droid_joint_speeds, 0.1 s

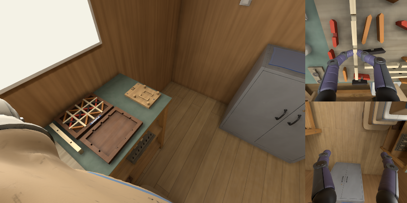R joints -16 133 18 136 -56 26 67, 262 -374 344, 0 0 -100, 0 100 0, 126, tips 0 -74 146, 0 74 147. L joints -32 70 -123 82 65 -14 -97, -236 523 49, 0 0 -100, 100 -6 0, 3, tips 0 8 145, 0 -11 146. Torso joints 626. Base. Head 31 49. Camera 78 42 692, 56 34 -75, 52 -85 0

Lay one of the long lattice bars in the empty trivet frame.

[0.00, 0.00, 0.00, 0.00, 0.00, 0.00, 0.00, 0.00, 0.000, 0.000, 0.000, 0.000, 0.000, 0.000, 0.30, 0.43, 0.05, 0.70, -0.27, 0.02, -0.01, 1.00, 0.000, 0.000, 0.000, 0.000, 0.000, 0.000, 0.000, 0.000, 0.000, 0.00, 0.00, 0.00]
